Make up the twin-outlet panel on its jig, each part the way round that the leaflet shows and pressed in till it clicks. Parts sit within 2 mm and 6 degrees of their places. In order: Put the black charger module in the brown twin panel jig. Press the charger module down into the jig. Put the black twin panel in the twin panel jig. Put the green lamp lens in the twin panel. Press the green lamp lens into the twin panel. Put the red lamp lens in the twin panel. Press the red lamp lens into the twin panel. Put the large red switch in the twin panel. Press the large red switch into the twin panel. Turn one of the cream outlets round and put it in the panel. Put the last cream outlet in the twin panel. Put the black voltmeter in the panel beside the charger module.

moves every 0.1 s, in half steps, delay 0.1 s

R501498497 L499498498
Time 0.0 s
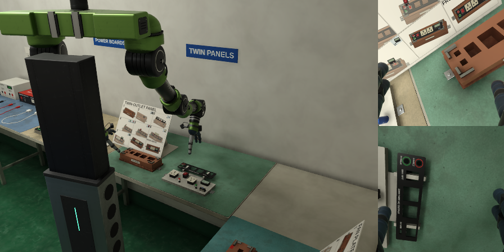C524 R501719676500600500533500594126t500425646i512574647m488574647e480632616 L383718695544571555537542417126t500575645i512426647m488426647e354660593

R504494499
R521482510504504499500
R554456527509510496500
R599424547517516493500
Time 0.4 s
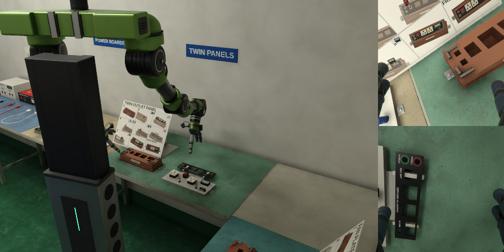C524 R505716678501600502535498594126t500425646i512574647m488574647e482631617 L382718695544571555537541417126t500575645i512426647m488426647e354660593

R648388560525524491500
R697352562530530487500
R742314551536536481500
R779278526539540476500
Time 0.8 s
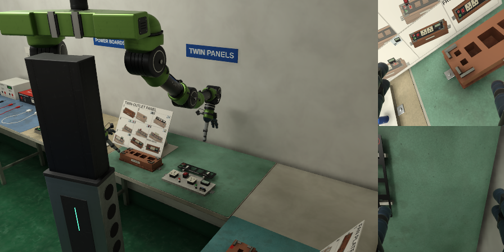C524 R535693689509598517549481585126t500425646i512574647m488574647e496621620 L382718695544571555537541417126t500575645i512426647m488426647e354660593

R805248492542544472500
R818224448541548468500
R817206403539548465500
R798198360537548461500
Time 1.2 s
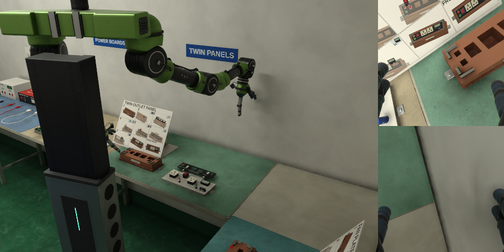C524 R590648683533588534563453562126t500425646i512573647m488574647e521602614 L383718695544571555537541417126t500575645i512426647m488426647e354660593

R767200328533546459500
R728212308528544460500i500505498 L499500498
R684238304523540463500
R640270313518536466500
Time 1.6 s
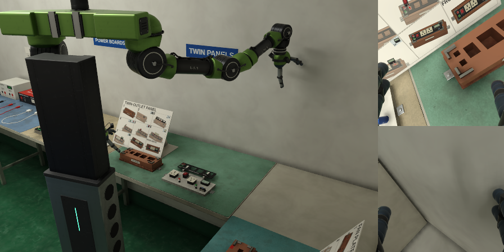C524 R632599651561571535562430535126t500425646i512574646m488574647e540581599 L383718695544571555537542417126t500575645i512426647m488426647e354660593

R598310337513530472500
R564354371509522477500
R536404414504514485500i500499500
R516450456
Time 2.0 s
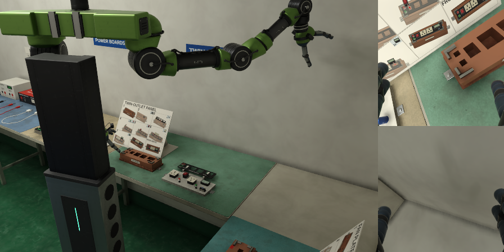C524 R646573628574560530556420522126t500425646i512575646m488574647e546571589 L383718695544571555537542417126t500575645i512426647m488426647e354660593

hold
R498496497501502497500
hold
hold
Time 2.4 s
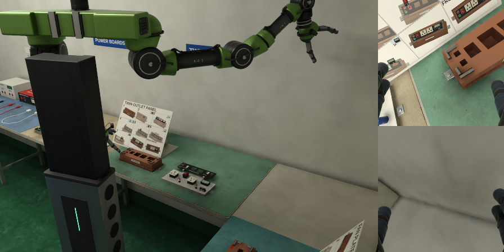C524 R648569625576558529555419521126t500425646i512573646m488574647e547569587 L383718695544571555537542417126t500575645i512426647m488426647e354660594

hold
L523490485501506516500t500492500i500508500m500508500
L553482472502516532500t500488500i500512500m500512500
L588472459503528551500t500489500i500511500m500511500
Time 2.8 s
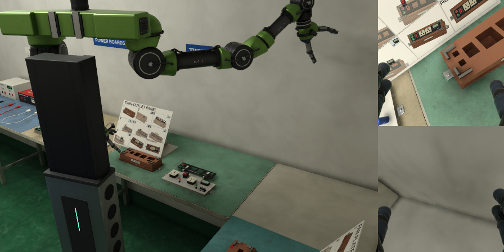C524 R647569625576558529554419520126t500425646i512573646m488574647e547570587 L386717693541574554530544416118t500568646i512433647m488433647e354660592

L605466452504538560500t500489500i500511500m500511500
L616464447507552558500t500489500i500511500m500511500
L618462446513562549500t500489500i500511500m500511500
R494496499 L613464446517572537500t500489500i500511500m500511500
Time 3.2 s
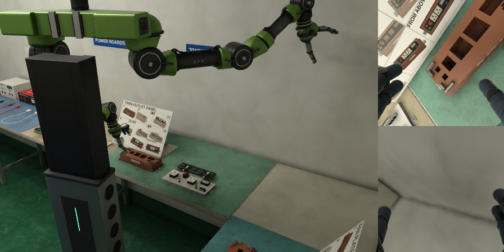C524 R648569625576558529554419520126t500425646i512573646m488574647e547570587 L405712684528583549490553416091t500555646i512447647m488447647e356660593

L608466445520578530500t500489500i500511500m500511500
L603468446520580527500t500489500i500511500m500511500
L602468447522582526500t500489500i500511500m500511500
L599470451522580526500t500489500i500512500m500512500
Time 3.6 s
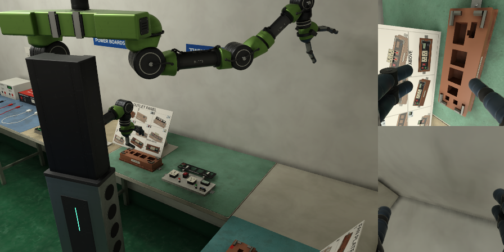C524 R647569625576558529554419520126t500425646i512573646m488574647e547570587 L422707676534583545450556434069t500543646i512458647m488458647e357659594

L596470453524580525500t500488500i500512500m500512500
L593472455524580525500t500488500i500512500m500512500
L591472456525580524500t500488500i500512500m500512500
L590472455527580526500t500491497i500507498m500507498
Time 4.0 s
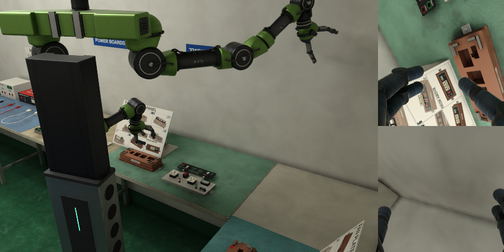C524 R648569625576558529554419520126t500425646i512573646m488574647e547570587 L441701666542582538417552480038t500528646i512473647m488473647e363659597

L590472455527578526500t500497500i500503500m500503500
L590472455526578528500t500493498i500506499m500506499
L591470456526578528500t500484495i500513497m500513497
L591472456526578528500t500497500i500502500m500502500
